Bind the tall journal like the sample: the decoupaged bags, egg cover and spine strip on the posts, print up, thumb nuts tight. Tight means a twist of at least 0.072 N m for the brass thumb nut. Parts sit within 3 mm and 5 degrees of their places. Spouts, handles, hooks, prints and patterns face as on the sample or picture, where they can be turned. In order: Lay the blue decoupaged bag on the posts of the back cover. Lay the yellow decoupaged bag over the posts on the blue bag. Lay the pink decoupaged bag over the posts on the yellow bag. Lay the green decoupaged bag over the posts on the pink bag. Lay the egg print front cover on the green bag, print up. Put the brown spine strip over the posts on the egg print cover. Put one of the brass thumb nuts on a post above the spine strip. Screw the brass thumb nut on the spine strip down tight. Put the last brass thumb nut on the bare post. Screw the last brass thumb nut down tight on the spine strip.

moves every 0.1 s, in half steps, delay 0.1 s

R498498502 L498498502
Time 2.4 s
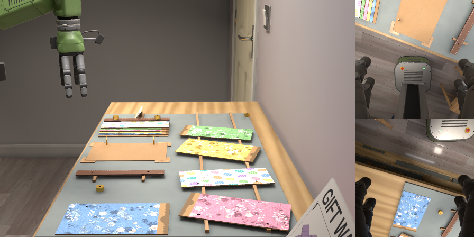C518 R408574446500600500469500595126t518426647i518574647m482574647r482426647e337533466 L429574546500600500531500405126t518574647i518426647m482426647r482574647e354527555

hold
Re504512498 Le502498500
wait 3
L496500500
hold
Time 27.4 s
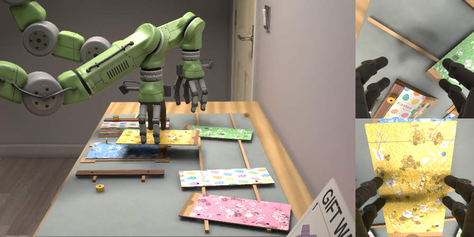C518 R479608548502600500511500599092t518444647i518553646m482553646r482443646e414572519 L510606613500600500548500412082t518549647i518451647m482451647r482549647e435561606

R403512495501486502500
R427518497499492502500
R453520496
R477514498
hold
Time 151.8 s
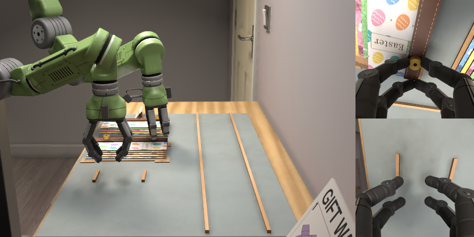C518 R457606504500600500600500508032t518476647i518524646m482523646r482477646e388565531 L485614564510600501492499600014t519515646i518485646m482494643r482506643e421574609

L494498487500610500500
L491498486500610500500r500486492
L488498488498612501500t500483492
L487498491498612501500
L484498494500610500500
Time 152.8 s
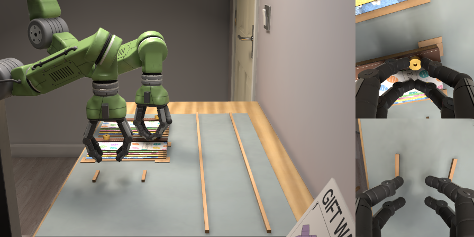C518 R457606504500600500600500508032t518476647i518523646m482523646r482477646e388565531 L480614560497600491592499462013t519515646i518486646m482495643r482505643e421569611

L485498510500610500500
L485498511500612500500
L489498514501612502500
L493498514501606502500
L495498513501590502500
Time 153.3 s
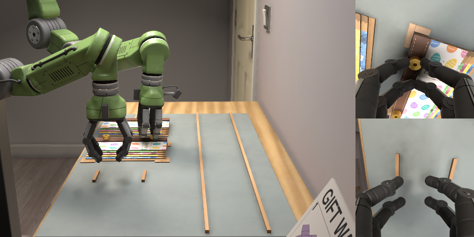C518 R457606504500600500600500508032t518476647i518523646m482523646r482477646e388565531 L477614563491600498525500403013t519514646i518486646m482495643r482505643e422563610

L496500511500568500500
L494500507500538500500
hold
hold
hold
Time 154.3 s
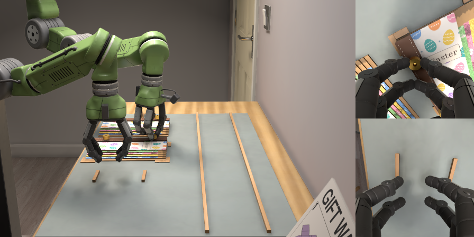C518 R457606504500600500600500508032t518476647i518524646m482523646r482477646e388565531 L477614566492600505448500415013t519514646i518485646m482495643r482505643e421558610

L495500504500508500500
Li501524489
hold
L495500503500502500500i501524489
L495500504500516500500t499484493i501524489
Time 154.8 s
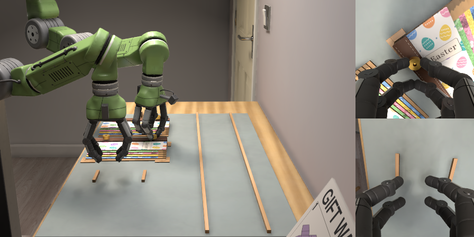C518 R457606504500600500600500508032t518476647i518524646m482523646r482477646e388565531 L478614566492600506439500421013t519514646i518485646m482495643r482505643e421558610

L498498505501530502500i501524489
L499498507501538502500i501524488
L500500504500536500500i502524488
L499498503499524498500t499487495i502521491m500511495r500490495
Lt499485493i502523489m500513493r500487493
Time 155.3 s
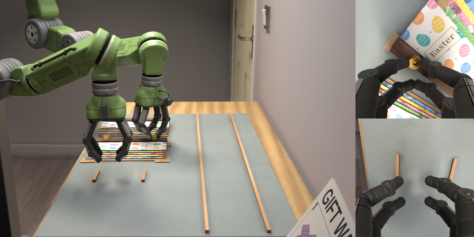C518 R457606504500600500600500508032t518476647i518524646m482523646r482477646e388565531 L478614567494600508420500440013t519514646i518485646m482495643r482505643e421557610

Lt499484493i502525488m500514493r500486493
Li502525488
Lt499488495i501519492m500511495r500489495
L498498501500498500500t500496498i500507497m500504498r500496498
L498498501500492500500t500501500i500499500m500499500r500501500
L496496500500472500500t500501500i500499500m500499500r500501500
L494494496500450500500t500502500i500499500m500498500r500502500
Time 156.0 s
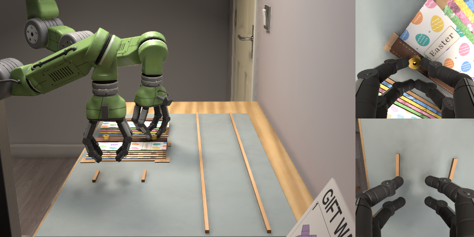C518 R457606504500600500600500508032t518476647i518524646m482523646r482477646e388565531 L478614567494600508421500439016t519515646i518484646m482494643r482507643e421557610

L492494493500422500500t500502500i500498500m500498500r500502500
L493496490500402500500t500505500i500495500m500492501r500507501
L494498487500392500500t500505500i500495500m500490502r500510502
L496498486500390500500i500497500m500489503r500510503
L498498487500390500500m500492502r500508502
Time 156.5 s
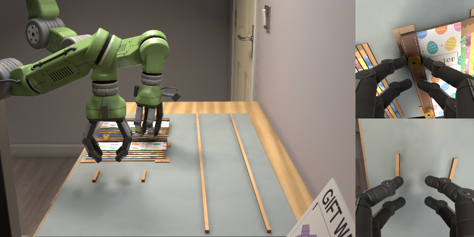C518 R457606504500600500600500508032t518476647i518523646m482523646r482477646e388565531 L477613564490599502482500402026t519520646i518479647m482487644r482513644e422560610

L503498488500390500500
L506498488500390500500m500497501r500503501
L506500490500390500500
L510500493500390500500
L511498495500390500500
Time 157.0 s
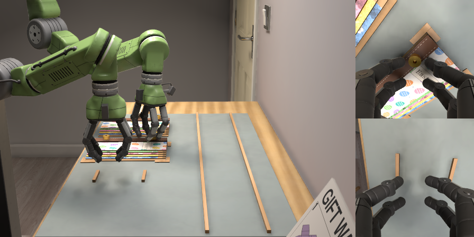C518 R457606504500600500600500508032t518476647i518523646m482523646r482477646e388565531 L478613561493599493574500433028t519522646i518478647m482479646r482521647e422567610

L513498498500390500500
L513498500500390500500
L512498503500390500500
L513498505502390499500
L513498509502390499500
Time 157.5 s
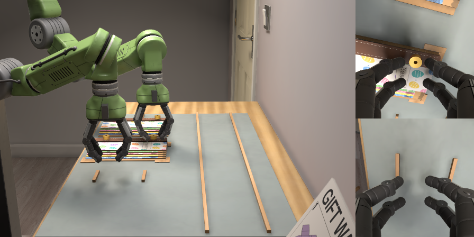C518 R457606504500600500600500508032t518476647i518524646m482523646r482477646e388565531 L482613560502599490596501527028t519522646i518478647m482478647r482522647e421572611

L510500511500392500500
L506500513499390498500
L503498516500390500500
L501498517500390500500
L501498515500390500500
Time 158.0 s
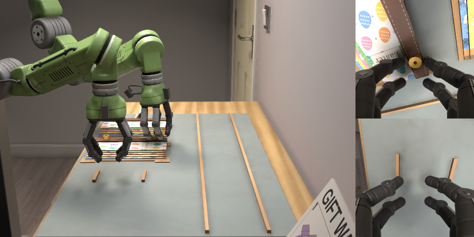C518 R457606504500600500600500508032t518476647i518523646m482523646r482477646e388565531 L485613563509600497529500596028t519522646i518478647m482478647r482522647e421574610

L496500515500390500500
L493502514500394500500
L493502512500412500500
L494504510500434500500
L496502506500462500500
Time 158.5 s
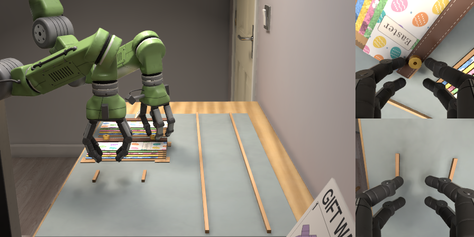C518 R457606504500600500600500508032t518476647i518524646m482523646r482477646e388565531 L484614566507600506439500579028t519522646i518478647m482478647r482522647e422575609

hold
hold
hold
hold
L498498501500502500500t500496501i500506500m500506500r500494500
L498498501500504500500t500490501i500511500m500510500
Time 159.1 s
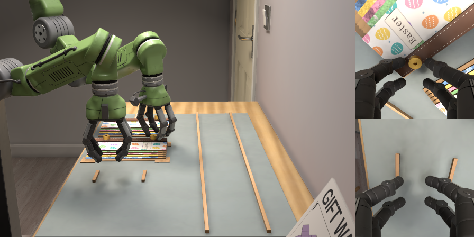C518 R457606504500600500600500508032t518476647i518523646m482523646r482477646e388565531 L484614567506600507426500568028t519522646i518478647m482478647r482522647e422575608

L498498501499506498500i500507500m500505500r500494500
L499498503499506498500i500506500m500506500r500494500
L499500503500504500500t500495498i500507498m500505498r500494498
L501500502500508500500t500489495i500517493m500515494r500486494
L500500500500520500500t499483491i500526487m500521489r500479489
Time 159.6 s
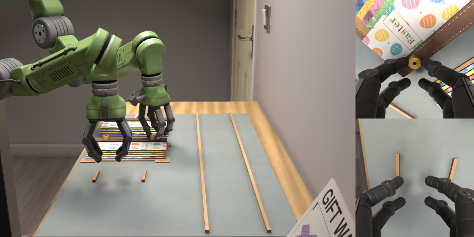C518 R457606504500600500600500508032t518476647i518524646m482523646r482477646e388565531 L484614567507600507429500571016t519515648i518483648m482487647r482513647e422575609

L502500499500532500500i500525488m500517491r500484491
L503500496500540500500t499482492i500526488m500515493r500485493
L503498496500538500500t500486495i500520492m500510496r500491496
L502498499500524500500t500484494i500523490m500512495r500488495
Lt500482492i500525488m500515492r500485492
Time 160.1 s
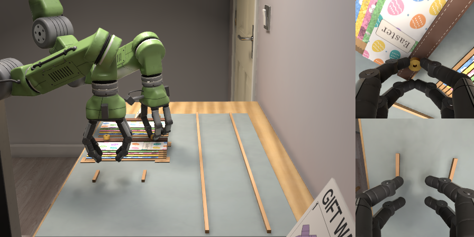C518 R457606504500600500600500508032t518476647i518524646m482523646r482477646e388565531 L484614566508600505448500586012t519514646i518486646m482495643r482506643e422575609

Lt499481491i500527487m500517491r500483491
Lt499482492i500525488m500515492r500485492
Lt499487495i500519492m500511495r500489495
Lt500495499i500507498m500504499r500496499
L501500502t500501500i500499500m500499500r500501500
Lt500501500i500499500m500499500r500501500
L499498503t500501499i500498499m500498499r500502499
L499494503t500502500i500498500m500498500r500502500
L499490503t499505499i500495499m500492500r500506500
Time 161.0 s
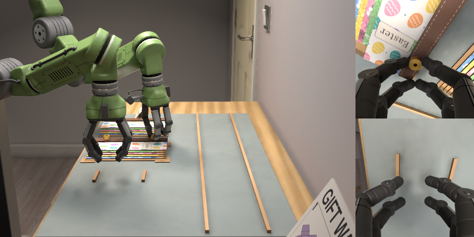C518 R457606504500600500600500508032t518476647i518523646m482523646r482477646e388565531 L484614566508600505454500589016t520516647i518484647m482493644r482508644e422575609

L498492501499500498500t499509499i500492500m500487502r500512502
Lt499506499i500494500m500487502r500512502
Lt499502500m500490502r500509502
Lr500505501
L499496503m500497501r500503501e507510497
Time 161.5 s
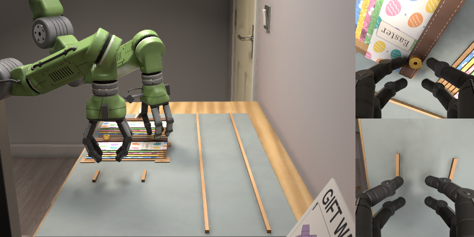C518 R457606504500600500600500508032t518476647i518523646m482523646r482477646e388565531 L485613566509600504455500589032t519524646i518477647m482481645r482519645e422575609

Re504508498 L499484503499500503500e511500495
L499468503497500508500
L499448516494500512500
L497444537493500512500
L497456568495500509500
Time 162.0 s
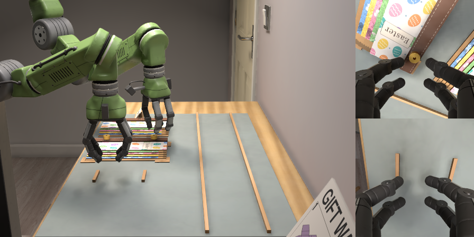C518 R457606504500600500600500508032t518476647i518523646m482523646r482477646e388566531 L484607567504600502455500589031t518523647i518476647m482477647r482523646e424573609

L495476593
L495488602
L496490604
L498492603
L497492601
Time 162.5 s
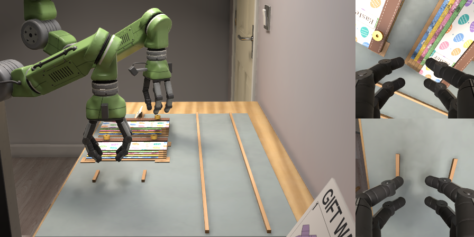C518 R457606504500600500600500508032t518476647i518523646m482523646r482477646e388566531 L484600590500600500455501589031t518523647i518476647m482477647r482523647e419566621

L496494595
L497494586
L498496565
L499496545
L498498523
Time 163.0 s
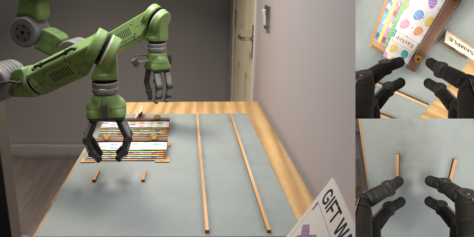C518 R457606504500600500600500508032t518476647i518523646m482523646r482477646e388566531 L483599612500600500455501589031t518523647i518476647m482477647r482523647e413564629

hold
hold
hold
hold
hold
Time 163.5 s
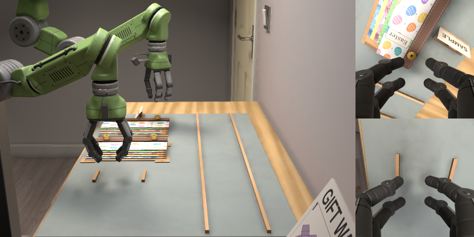C518 R457606504500600500600500508032t518476647i518523646m482523646r482477646e388566531 L483599615500600500455500589031t518523647i518476647m482477647r482523647e413564630

hold
hold
hold
hold
hold
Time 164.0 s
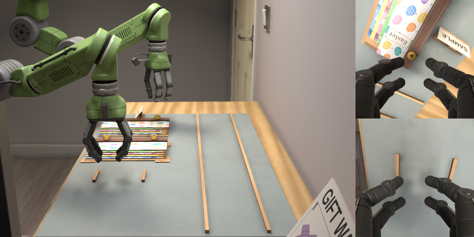C518 R457606504500600500600500508032t518476647i518523646m482523646r482477646e388566531 L483599615500600500455500589031t518523647i518476647m482477647r482523647e413564630

hold
hold
hold
hold
hold
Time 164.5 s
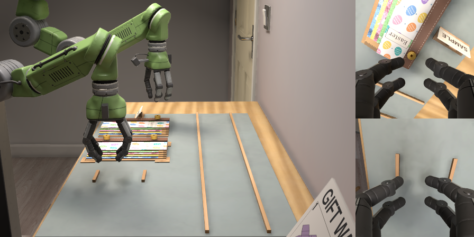C518 R457606504500600500600500508032t518476647i518523646m482523646r482477646e388566531 L483599615500600500455500589031t518523647i518476647m482477647r482523647e413564630

done
